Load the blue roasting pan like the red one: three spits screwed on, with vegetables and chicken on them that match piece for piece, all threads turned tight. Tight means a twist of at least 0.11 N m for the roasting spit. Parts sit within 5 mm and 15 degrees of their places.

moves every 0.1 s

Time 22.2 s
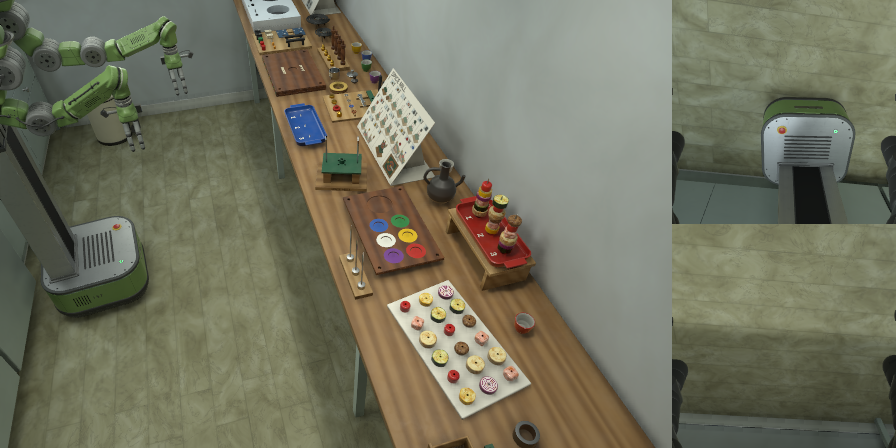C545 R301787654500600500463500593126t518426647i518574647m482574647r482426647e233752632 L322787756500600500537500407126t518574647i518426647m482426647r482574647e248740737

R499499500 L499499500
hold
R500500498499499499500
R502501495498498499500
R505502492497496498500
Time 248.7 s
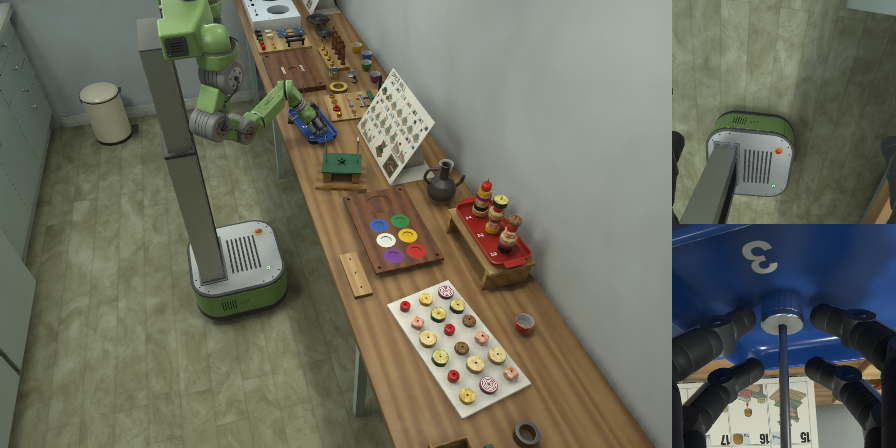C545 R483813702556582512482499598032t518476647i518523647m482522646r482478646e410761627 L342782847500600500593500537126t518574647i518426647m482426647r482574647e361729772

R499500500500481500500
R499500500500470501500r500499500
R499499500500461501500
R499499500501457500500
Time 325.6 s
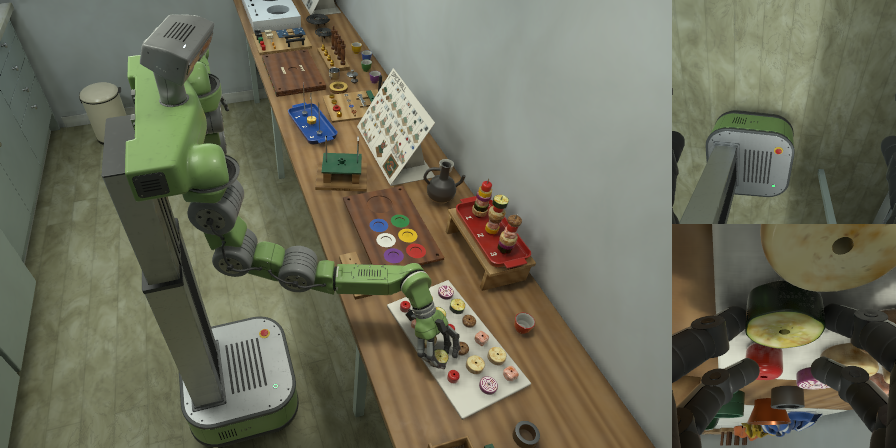C545 R571812425538582457576500565042t518472646i518529647m482524645r482476645e471757459 L367782694500600500593500536126t518574647i518426647m482426647r482574647e385728619

hold
Rr500501500
R500498499
R499487500
R498474503
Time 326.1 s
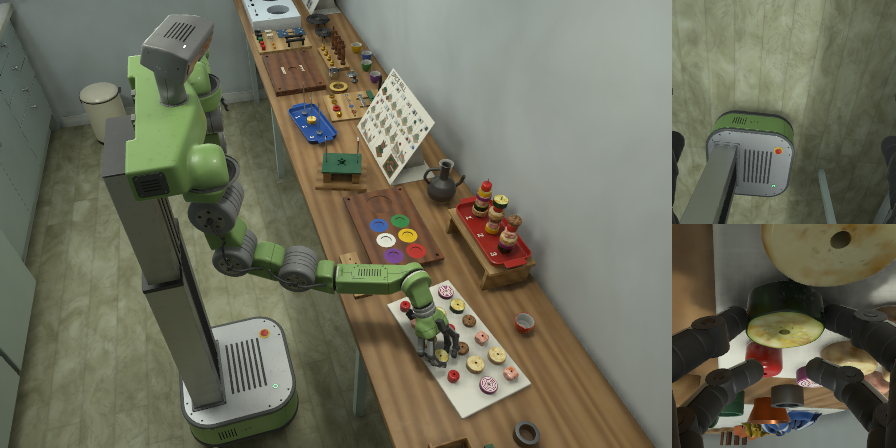C545 R571811425538582457576500565041t518472646i518529647m482521645r482478645e471756459 L367782693500600500593500536126t518574647i518426647m482426647r482574647e385728619

R493465518500496500500
R487461535500492500500
R481463548500490500500
R480467554500489500500
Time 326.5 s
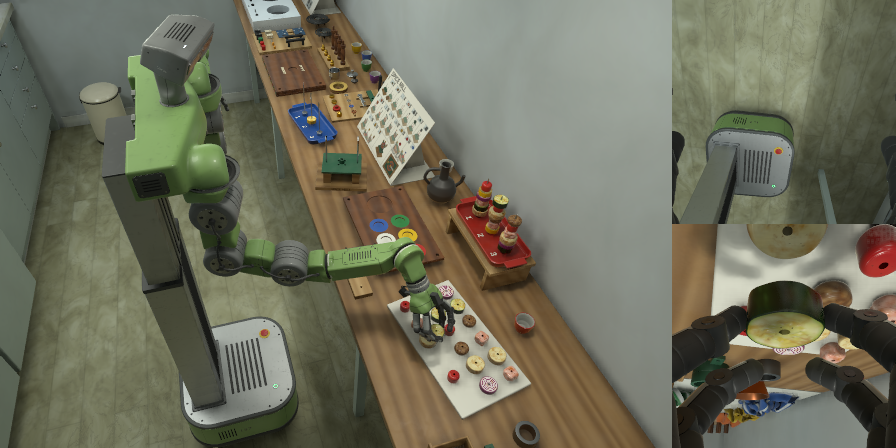C545 R567794439542582461569499573041t518472646i518529647m482521645r482478645e464755464 L367782693500600500593500536126t518574647i518426647m482426647r482574647e385728619

R480469556500488501500
R480469555500488501500
R479469556501488501500
R479469555501488500500
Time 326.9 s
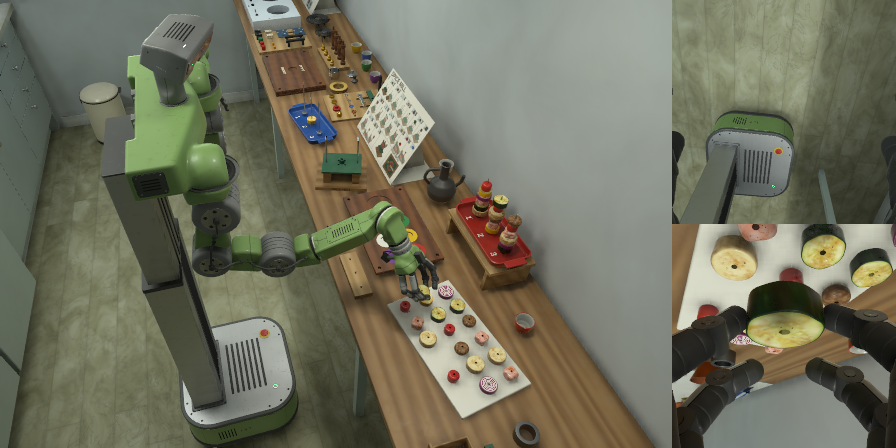C545 R559781464548582468555500584041t518472646i518529647m482521645r482478645e456753470 L367782694500600500593500536126t518574647i518426647m482426647r482574647e385728619

R479468556500488500500
R479468556500488501500
R480468556501488501500
R480469556501488501500
